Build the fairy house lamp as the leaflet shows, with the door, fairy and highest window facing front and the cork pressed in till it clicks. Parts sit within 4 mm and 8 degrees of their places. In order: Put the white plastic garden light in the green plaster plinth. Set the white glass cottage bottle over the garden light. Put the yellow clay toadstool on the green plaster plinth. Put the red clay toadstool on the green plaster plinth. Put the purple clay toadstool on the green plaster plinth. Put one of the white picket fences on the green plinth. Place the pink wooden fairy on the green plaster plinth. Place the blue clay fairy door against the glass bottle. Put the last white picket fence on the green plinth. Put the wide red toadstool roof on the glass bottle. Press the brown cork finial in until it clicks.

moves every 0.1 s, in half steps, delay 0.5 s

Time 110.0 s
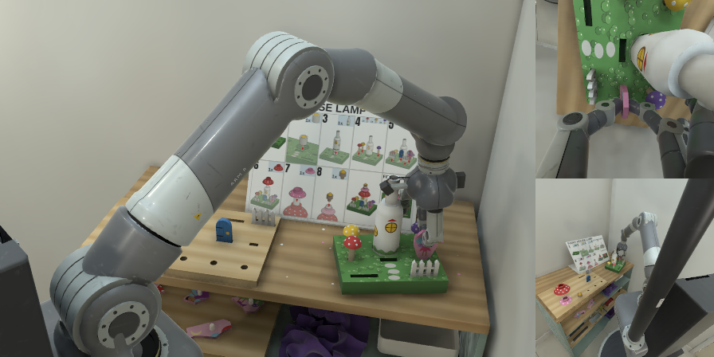C530 R581681504509599510497490599002t500486675i530595677m500511678r470599675e504569443

Rt500499500m500501500
Rt500498500m500502500
Rt500497500m500503500
R500498500t500496500m500503500
R500484500t500487500i500515492m500513500r500512492
R500466500t500483500i500520488m500518500r500518488
R500448500i500521487r500519487
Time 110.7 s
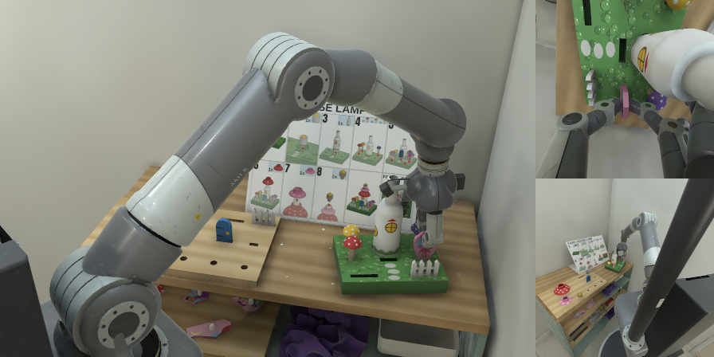C530 R581681504509599511497490599006t500484675i530595677m500513678r470599675e504569443

R500430500t500491500i500516489r500514490
R498402500i500510492r500508493
R490382501i500505495r500504496
R474376506i500504496r500503497
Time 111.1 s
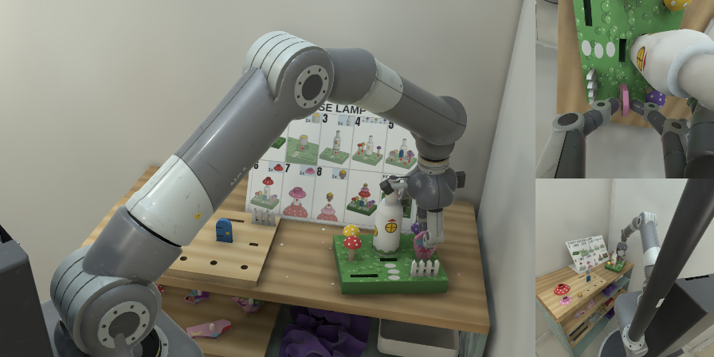C530 R581677504509599511497490599027t500474675i530606671m500524678r470609669e503568442

R455386509
R423414515498496500500i500505496
R397448521498492498500
R381486526499480492500i500505496
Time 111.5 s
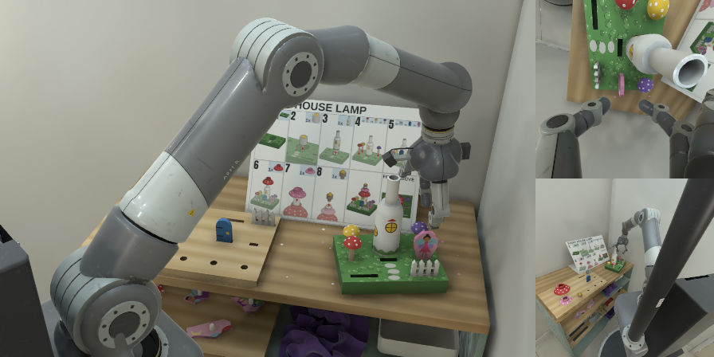C530 R580657504509599511497489599044t500465676i530620661m500533678r470622659e498561439

R375516524499468488500i500502498
R377536522499460486500
R379546524501454484500i500501499
R379552524505450484500
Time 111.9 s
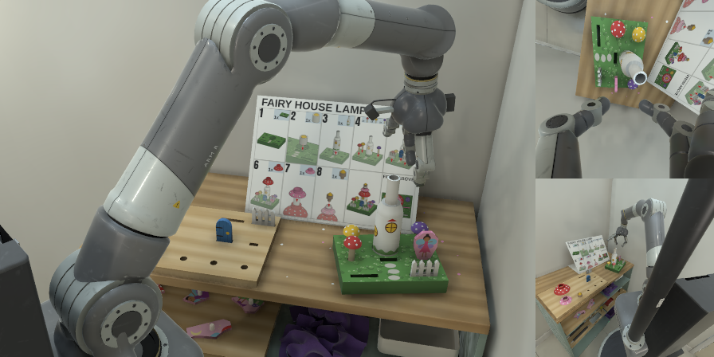C530 R565637507510599511494489599044t500465676i530623659m500533678r470624657e485551435

R381552520507448484500i500503497
R383550518509446483500
R381552520511446483500
R381552522513446485500
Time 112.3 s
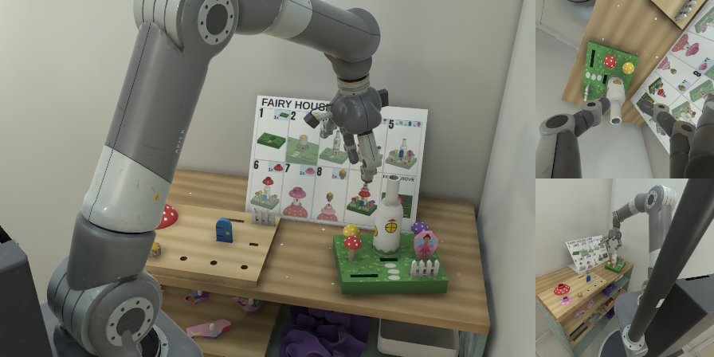C530 R537644513518597516464492593044t500465676i530623659m500533678r470624657e469542429

R383552522515448487500
R387554520515450489500
R389558519513454491500
R401558519512462495500
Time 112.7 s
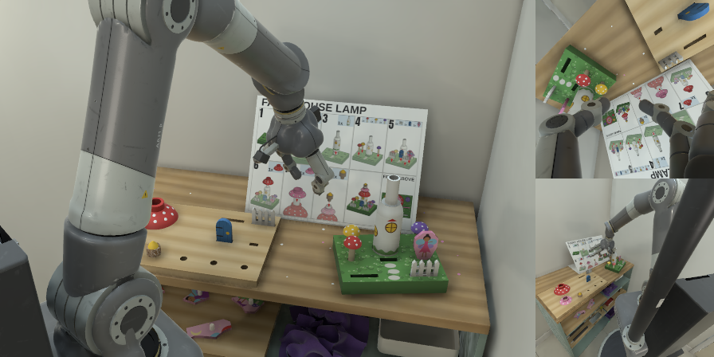C530 R511656518522593530429494570044t500465676i530623659m500533678r470624657e459538423

R417554518512470497500
R447542512508482499500
R472530506504490500500
R492516503
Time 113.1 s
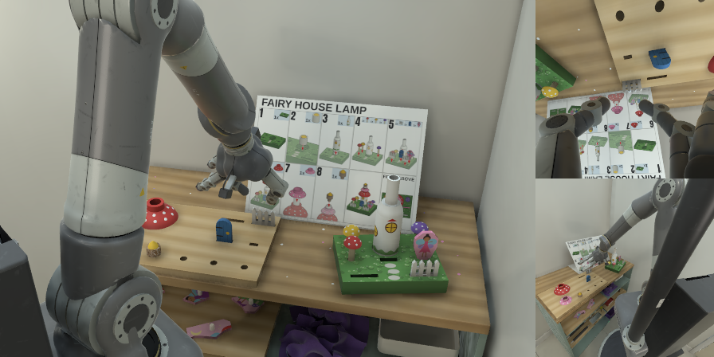C530 R485668523515587547407497537044t500465676i530622659m500533678r470624657e456538424

R500506500
hold
hold
R500510498
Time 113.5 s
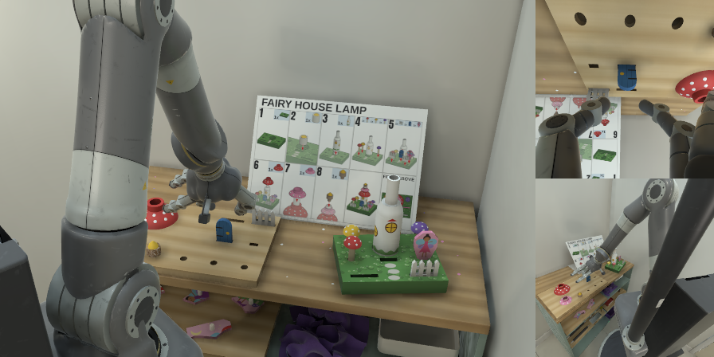C530 R472677526509584554402497521044t500465676i530622659m500533678r470624657e455540431

R500520498
R500530498
R500534500
R500528500
R500522500
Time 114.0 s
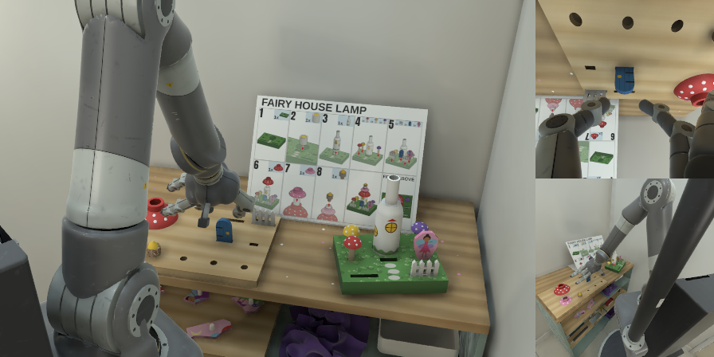C530 R472678526509584554402496521044t500465676i530622659m500533678r470624657e454540433

R502512498
hold
hold
hold
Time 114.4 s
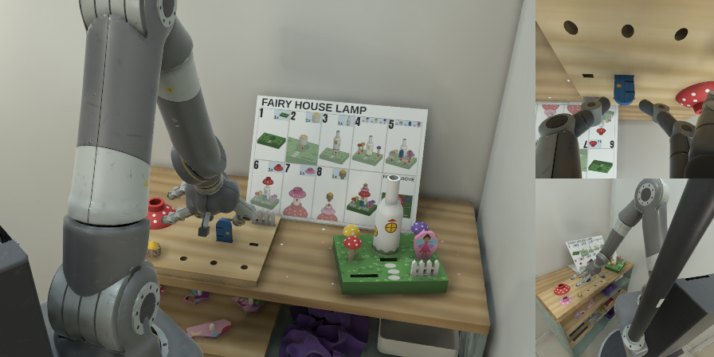C530 R472685526509584554402496521044t500465676i530622659m500533678r470624657e454543439

R500502502t500503500i500502498m500496500
Rt500504500m500495500
Rt500504500m500495500
Rt500504500m500495500
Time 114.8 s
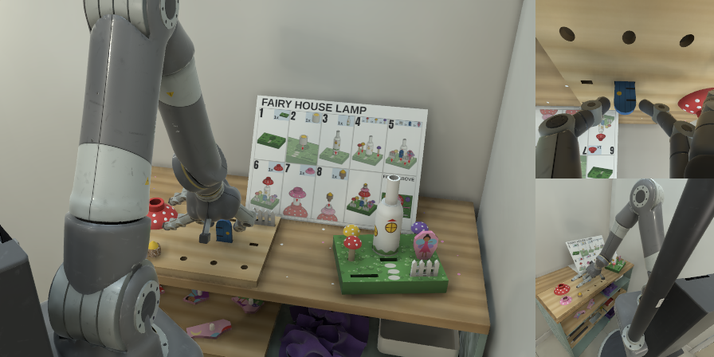C530 R472687526509584554402496521044t500465676i530622659m500533678r470624657e454543441

Rt500504500m500495500
R500498498t500504500m500495500
R500486498t500499500m500499499
R502472498t500504499i500502498m500491497r500498502
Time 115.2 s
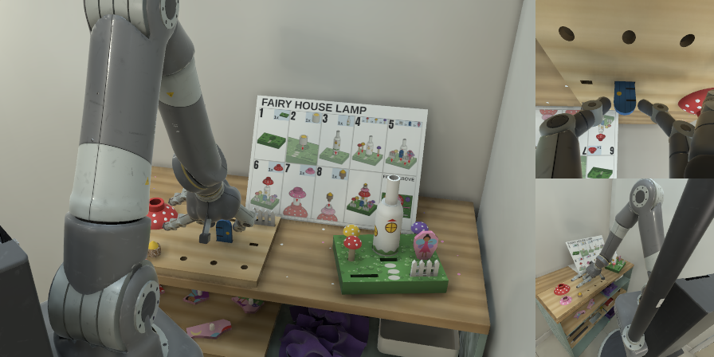C530 R472687526509584554402496521038t500468675i530622660m500529678r470624657e454544441

R512470493500498500500t500510497i500498502m500483494r500493506
R523474486t500515495i500494505m500478492
R529478482500498500500i500492506m500480493r500492506
R529484482t500515496i500492506m500480493r500492506
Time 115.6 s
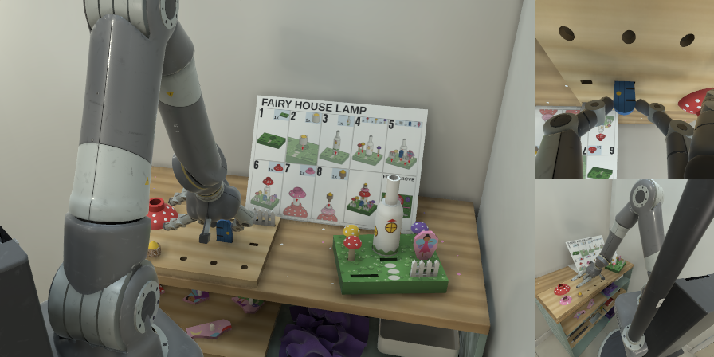C530 R472687526509584554402496521032t500471676i530621660m500526679r470624657e454543440

R531492480500498500500i500494505r500492506
R531494480500498502500t500514496i500493504r500492505
R533494480500498502500i500496503m500479492r500492505
R533494480500498500500r500492505
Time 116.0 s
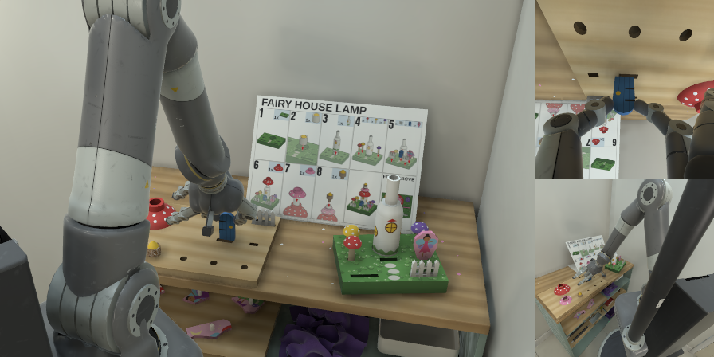C530 R475681524508584554402497520029t500471675i530618663m500524677r470618662e458540431

R531496480500498500500r500492505
R531496480500498500500r500492504
R535496480500496500500
R537496479
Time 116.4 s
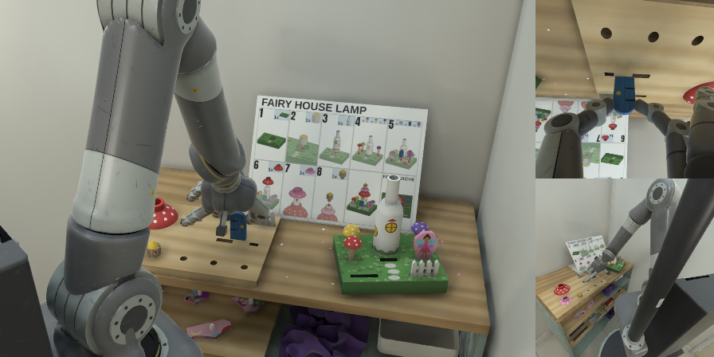C530 R482678519507584554402496519029t500472675i530607671m500524678r470608669e466540425

R537496478500498502500r500497501
R537498478500496500500
R537498478
R539496477500498500500e539516455
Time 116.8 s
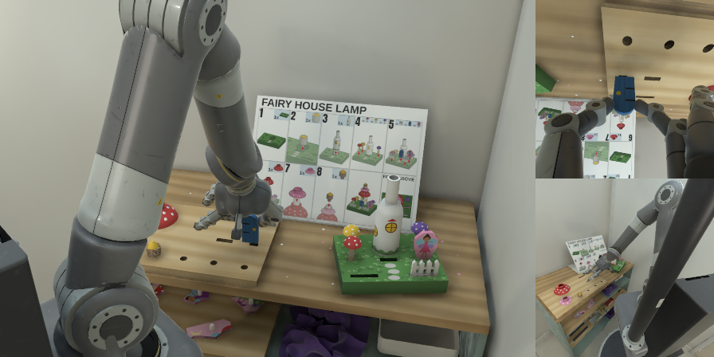C530 R489677515507584554401497517029t500472675i530607671m500524678r470599675e474541417

R550496469500496502500e550522441
R563496460500494502500e555530428
R571496457500494500500e553536422
R585496454500492500500e558550410
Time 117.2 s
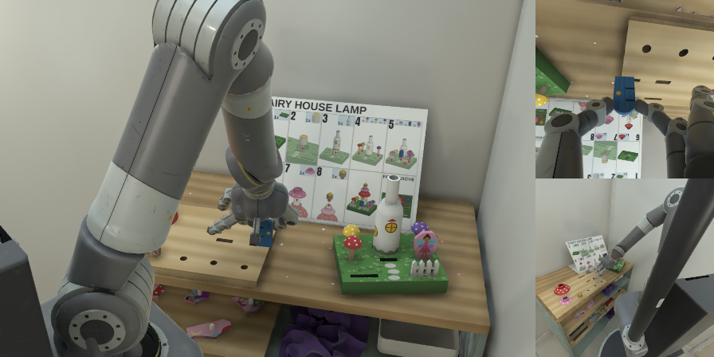C530 R497677510505584554401497514029t500472675i530608671m500524678r470595676e484544408

R605494449500490500500
R621494452500490500500
R624494464500490500500
R620494494500492500500
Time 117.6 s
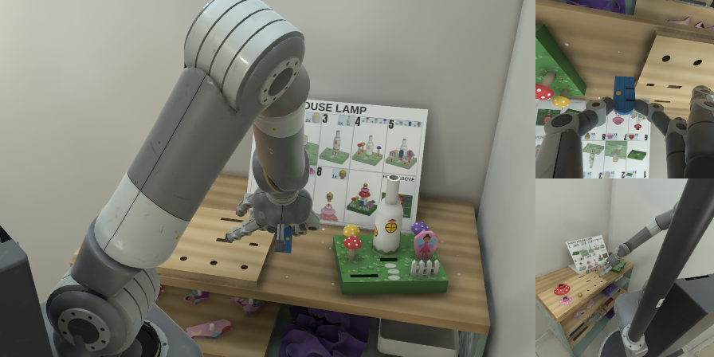C530 R509676502503584554401496511029t500472675i530608671m500524678r470595676e496550393

R616496524500492500500
R601504545
R584512555500496498500
R553518543
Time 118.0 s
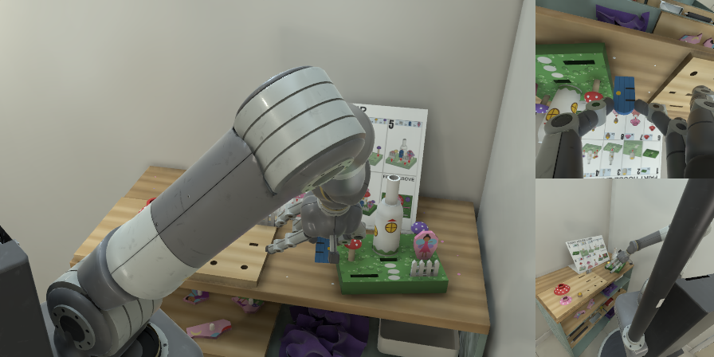C530 R533674491499584555400496503029t500472675i530608671m500524678r470595676e510567372

R526522524500498498500
R509514509
R500506504
hold
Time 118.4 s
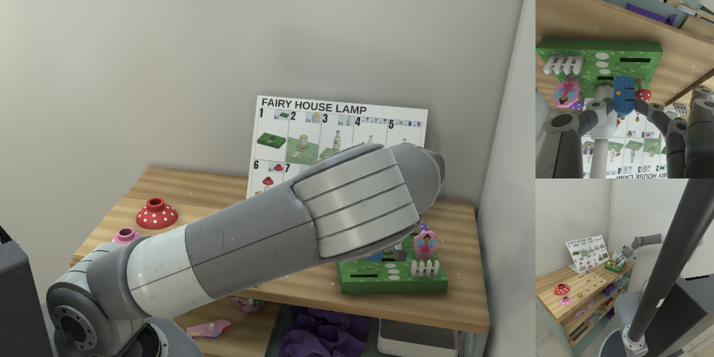C530 R557674497495584555400495497029t500472675i530608671m500524678r470595676e523581378

hold
hold
R500502500500502498500
R498506500502502496500
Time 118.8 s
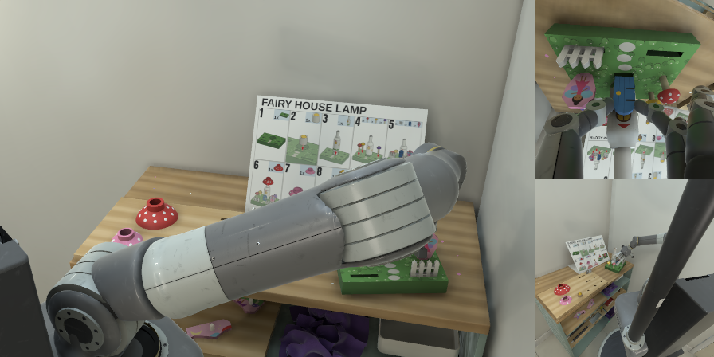C530 R563678502494584555400496496029t500472675i530608671m500524678r470595676e526585381

R496510500
R498510500
R500510500
R500510500
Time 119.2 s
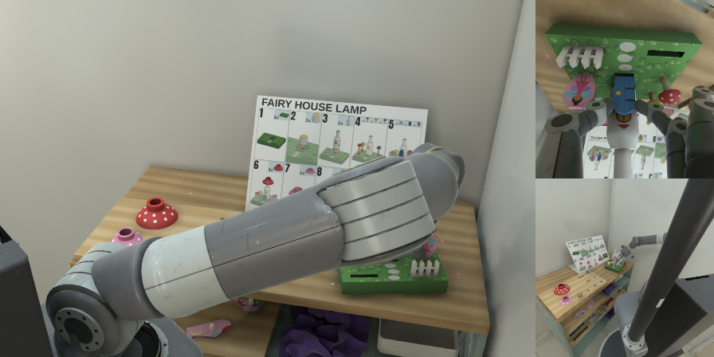C530 R563678502495584555400496496029t500472675i530608671m500524678r470595676e525584382

R500510500
R500510500
R500510500
R500510500
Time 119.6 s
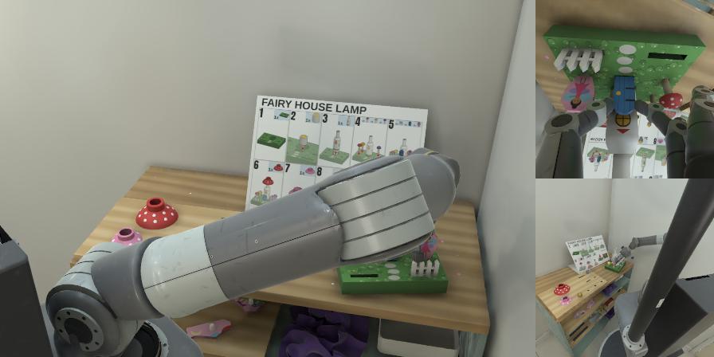C530 R563680502497583555400498497029t500472675i530608671m500524678r470595676e526584381

R500510500
R500508500
R500506500
hold
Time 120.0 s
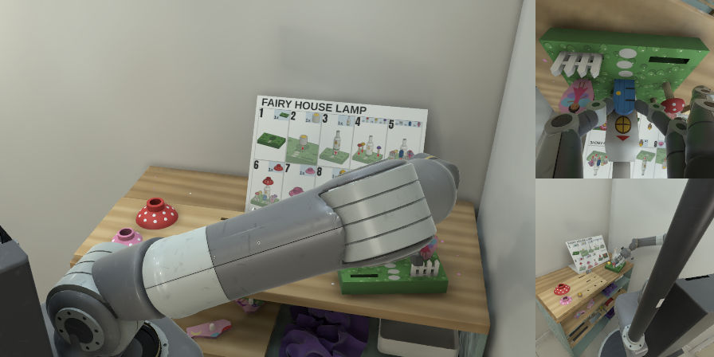C530 R563683502496583555400498497029t500472675i530608671m500524678r470595676e526586382

hold
R500502500t500509497m500487496
Rt500501500m500498500
R500500500t500499500m500501500
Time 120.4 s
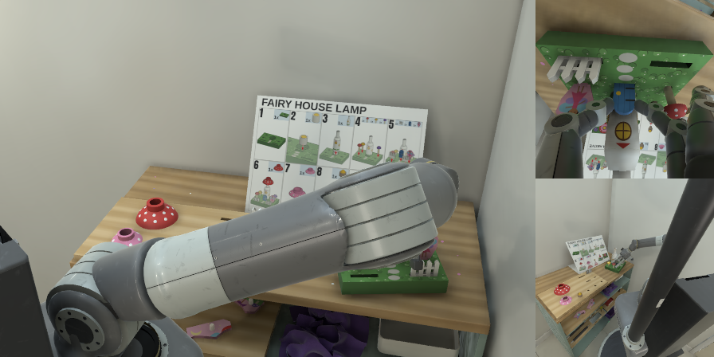C530 R563684502497583555400498497029t500472675i530608671m500524678r470595676e527586382

Rt500497500m500502500
Rt500496500m500503500
R500500500m500503500
R500486500
R500470500i500508494m500503500r500514493
R498454500496502500500i500507495r500520489
R500438500492504499500i500513490r500520488
R496412502484506499500r500515489
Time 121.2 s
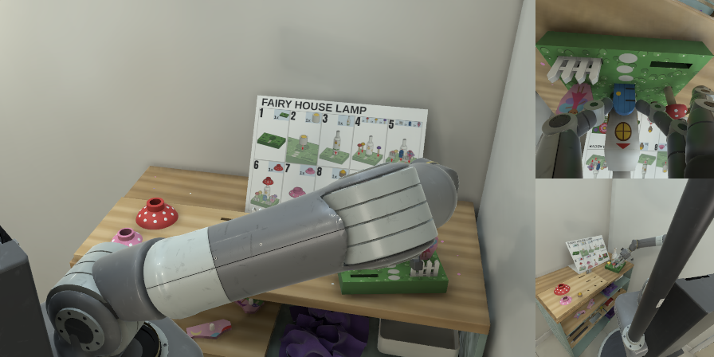C530 R563684502497583555400498497037t500468676i530608671m500528678r470595676e527586382

R490396503478508501500i500506495r500511492
R468408506476510502500i500505495r500507494
R444436508474510502500i500504496
R417478514470512502500r500501498
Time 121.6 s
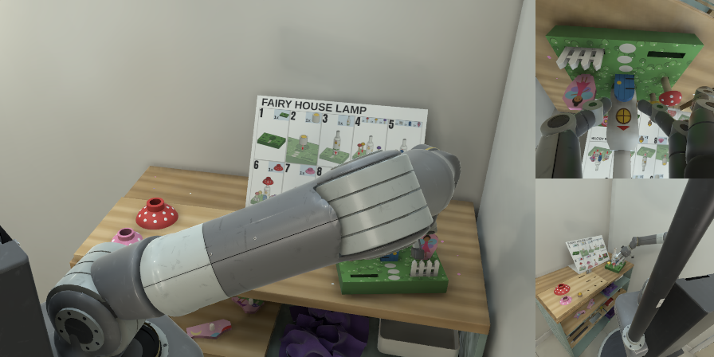C530 R563675502498585553400498498040t500467676i530614666m500531678r470613666e523580383

R397512521466512504500i500503498r500504496
R396528537466512506500e480484584
R405532550468512506500r500505496e496504594
R414534562472512504500r500505496e499516604
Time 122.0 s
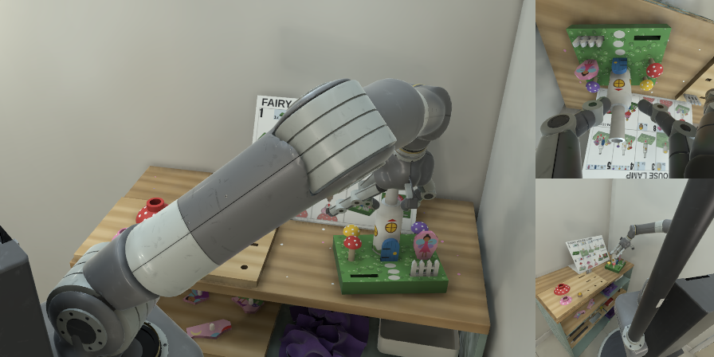C530 R556656502500593538400498506041t500467676i530622659m500531678r470622660e511563393

R417532572476510504500
R415534576482506503500r500501499
R415536578490504503500
R413536578
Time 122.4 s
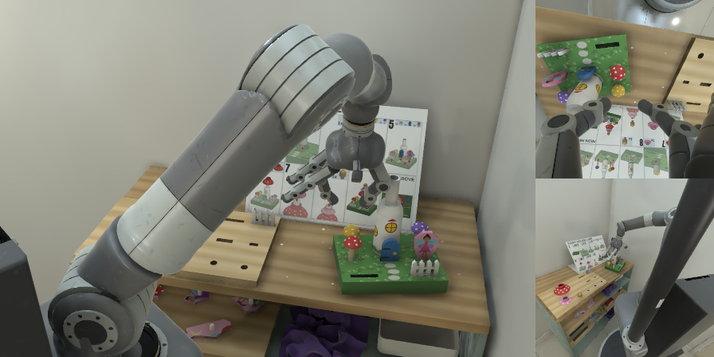C530 R534660509499599514401497516041t500467676i530625657m500531678r470622660e506558411

R413536578
R421538571
R436542560e492534559
R457538541e499530540
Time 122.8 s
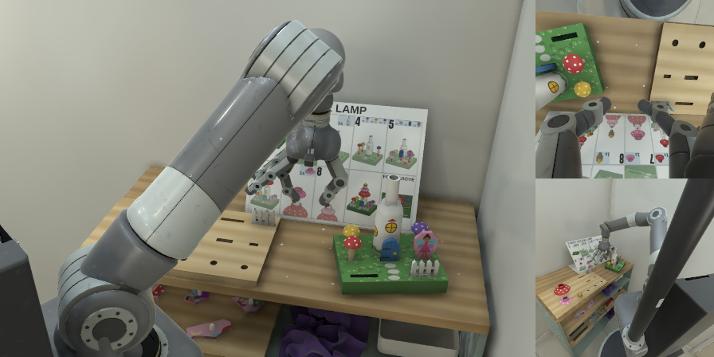C530 R515668526497600501403497523041t500467676i530625657m500531678r470624658e505564434

R477532520
R492518505
R500506500
R502500500
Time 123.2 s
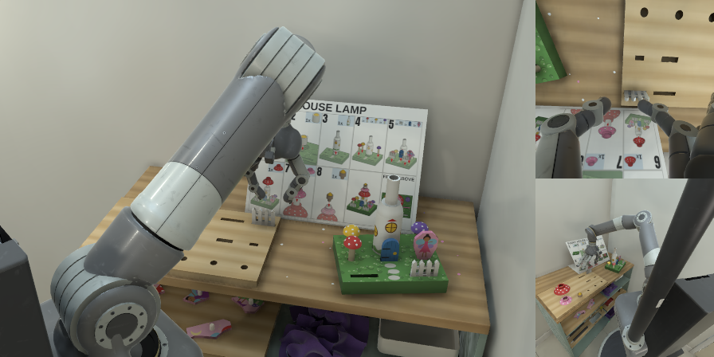C530 R498677542497600500403497523041t500467676i530625657m500531678r470624658e502572450

hold
Rt500499500m500501500
Rt500491500m500509500
Rt500488500m500512500
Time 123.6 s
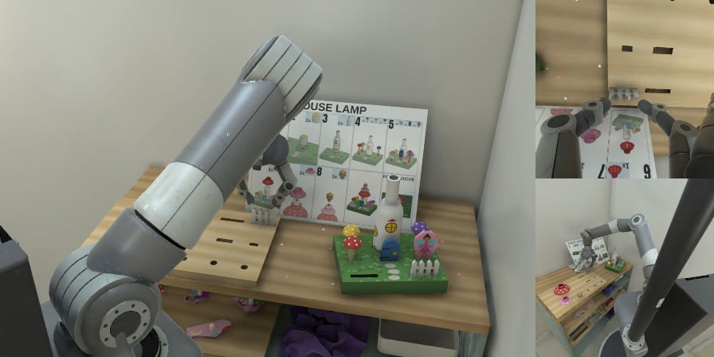C530 R495682544497600500403497523041t500467676i530625657m500531678r470624658e502574453

hold
hold
hold
hold
R500506500
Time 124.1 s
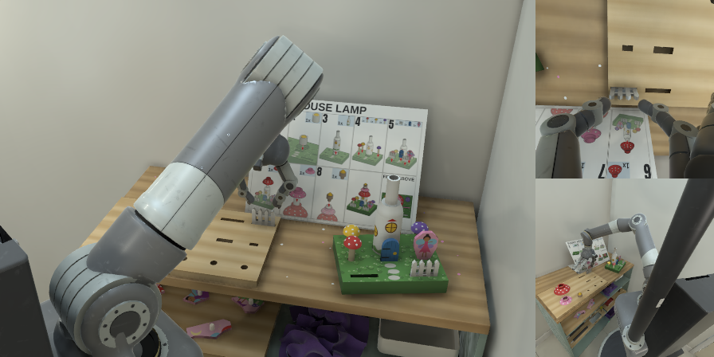C530 R495682544497600501403497523049t500463676i530625657m500536678r470624658e502574453

R500514500
R500522500
R500530500
R500530498
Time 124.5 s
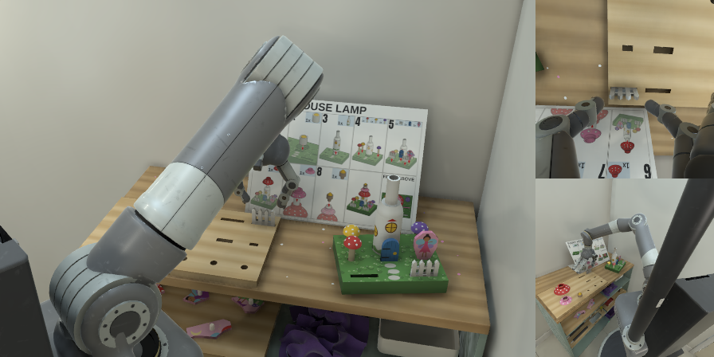C530 R495682544497600501403497523064t500455676i530625657m500543678r470624658e502574453

R500524498
R500514500
R500506500
hold
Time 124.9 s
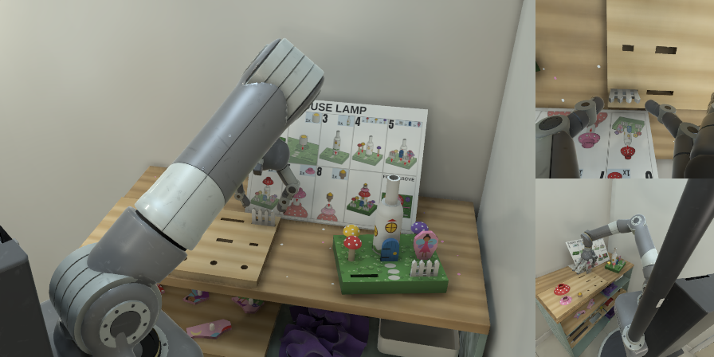C530 R495686544497600501403497523064t500455676i530625657m500543678r470624658e503576454

hold
Rt500505500m500495500
R500502500
Rt500505500m500495500
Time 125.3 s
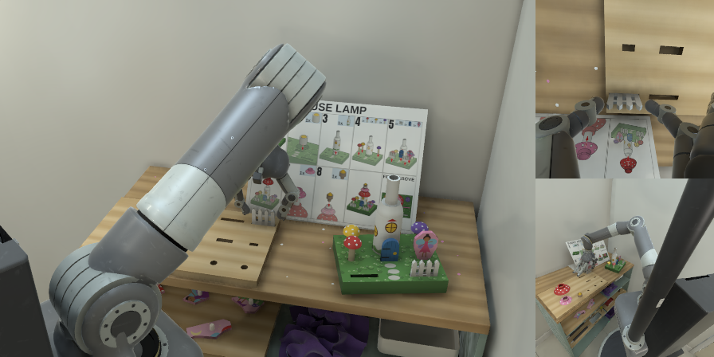C530 R495690544497600501403497523064t500455676i530625657m500543678r470624658e503578455

Rt500505500m500495500
Rt500505500m500495500
R500496500t500501500m500499500
R500486500t500505499i500498501m500491498r500499500
R502472496t500510497i500495505m500482495r500496503
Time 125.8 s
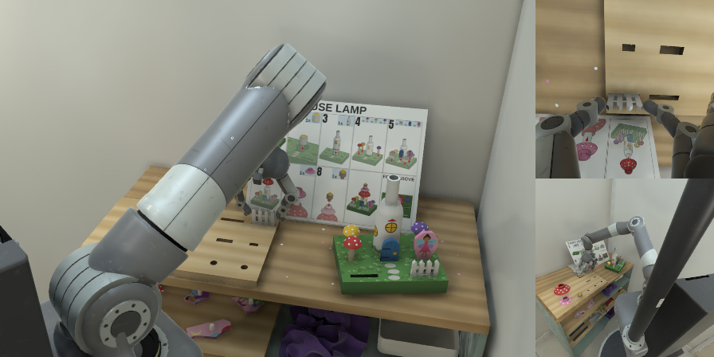C530 R495690544497600501403497523056t500459676i530625657m500538678r470624658e503578455

R513462481500498500500t500515496i500493506m500476493r500493506
R526458462500496500500i500492506m500478494r500493505
R544460435500494500500t500515497i500492506m500477494r500495504e516464435
R560466412500492500500i500492506r500495503e520462416
R567474399498490502500i500492505r500494504e518462411
